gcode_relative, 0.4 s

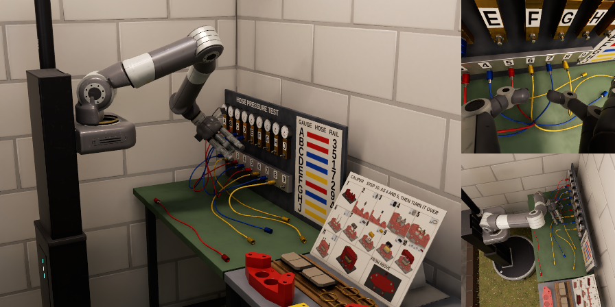R 628 112 221, 65 -27 -72, -29 -95 9, 28, tips 0 -27 158, 30 125 157, 0 25 160, -30 124 157. Base. Camera -509 -1946 830, 47 85 -26, 88 -48 -1

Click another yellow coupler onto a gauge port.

G91 G1 X5.4 Y-87.3 Z-29.6 A-2.6 B0.8 C-4.5 S28.8
